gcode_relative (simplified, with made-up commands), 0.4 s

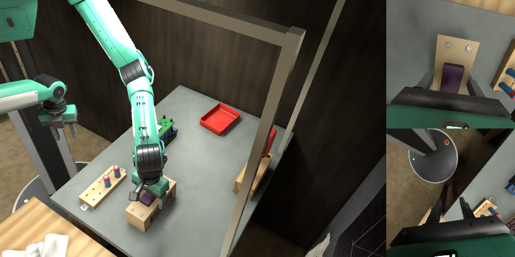R 239 119 136, 0 0 -100, 21 98 0, 45. L 556 323 62, -1 0 -100, -84 -54 1, 74. Camera 1068 178 903, -63 34 -70, 43 90 6

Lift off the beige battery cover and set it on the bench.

T1 G91 G1 X-0.4 Y0.1 Z0.1
T2 G91 G1 X0.0 Y0.2 Z-3.2 A0.0 B0.0 C0.0 S63.8
